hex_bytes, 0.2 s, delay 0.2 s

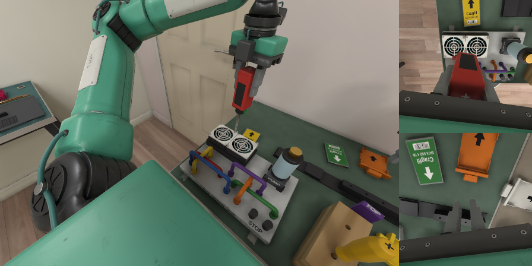R 579 357 241, 0 100 0, 94 0 -34, 16. L 122 194 358, 0 100 -1, 61 0 -79, 42. Base. Camera 473, 0 71 70, 100 0 0

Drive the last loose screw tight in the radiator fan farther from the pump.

800800800800800800DBC82B7F3849800800800CD0800800800
